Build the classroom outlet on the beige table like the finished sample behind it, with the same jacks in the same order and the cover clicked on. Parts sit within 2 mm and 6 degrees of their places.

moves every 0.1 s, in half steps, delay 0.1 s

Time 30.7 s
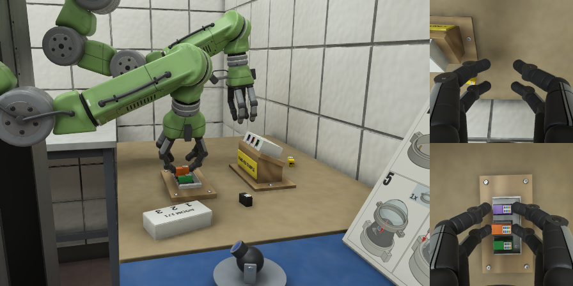C514 R479563453488591541596500528027t518479647i518522646m482522647r482478647e417528402 L519545510514599504472500596030t518523646i518477647m482477647r482523647e439510499

hold
R500502500m500496498r500504498
R498506501
R497508499
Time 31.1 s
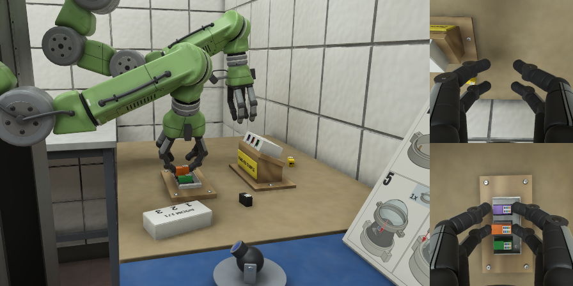C514 R480564453488591541596500529027t518479647i518522646m482522647r482478646e417528402 L519545510514599504472500596030t518523646i518477647m482477647r482523647e439510499

R497508499
Rm500495499
hold
R497500499
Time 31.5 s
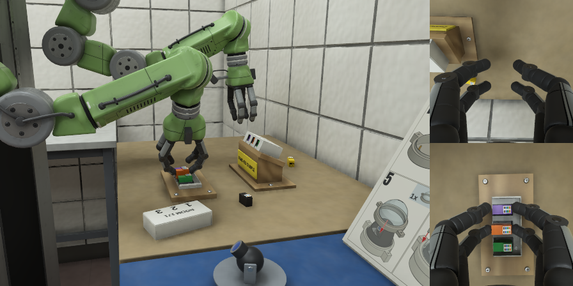C514 R479565453488590541596500529027t518479647i518522646m482522646r482478646e417528402 L519545510514599504472500596030t518523646i518477647m482477647r482523647e439510499

Rr500505499
hold
Rr500505500
R500500500
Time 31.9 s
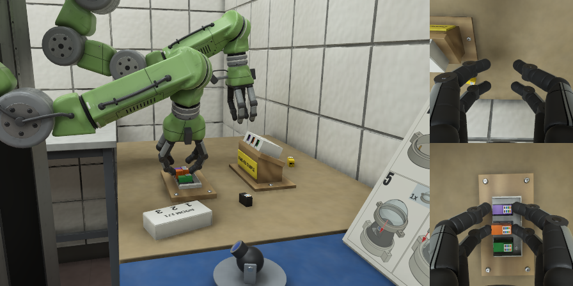C514 R479565453488590541596500529027t518479647i518522646m482522646r482478646e417528402 L519545510514599504472500596030t518523646i518477647m482477647r482523647e439510499

R500504500
R500506500
R498506501
Rt500494500i500505501m500501500r500499499
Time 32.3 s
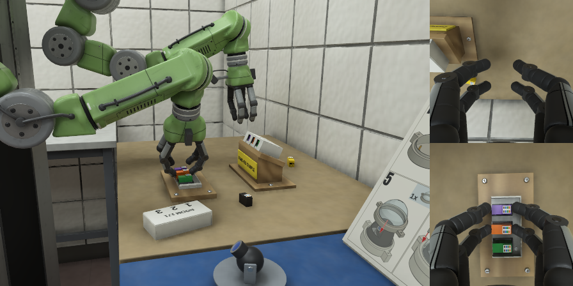C514 R480566453488590541596500529027t518479647i518522646m482522646r482478647e417529402 L519545510514599504472500596030t518523646i518477647m482477647r482523647e439510499

R497500499t500491500i500509501m500506500r500494499
Rt500492500i500508500m500508500r500493499
Rm500507500r500493500
R497488499
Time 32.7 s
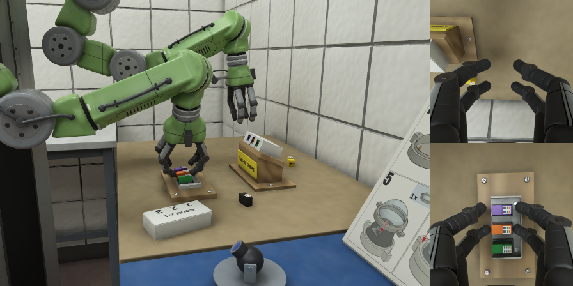C514 R480566453488591541596500529043t518470647i518529647m482528647r482473646e417529402 L519545510514599504472500596030t518523646i518477647m482477647r482523647e439510499

R497468497
R499454485497488499500t500495500i500505500m500505500r500494500
R503452465492466496500t500490500i500510500m500511500r500489500
R506460445487444494500t500486500i500514500m500514500r500486500
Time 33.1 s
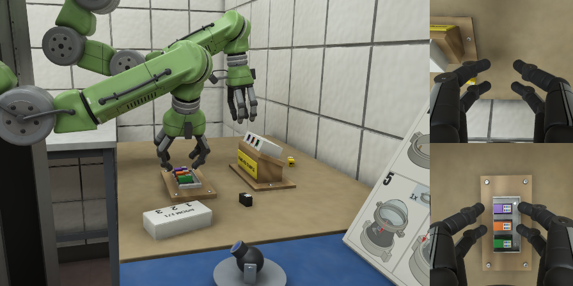C514 R480560451486591539594499535050t518467647i518533646m482532647r482467646e419524403 L519545510514599504472500596030t518523646i518477647m482477647r482523647e439510499

R507476430485428493500t500490500
R506490421485422488500
R505498418486418486500e503450497
R503502418488418483500e496478495
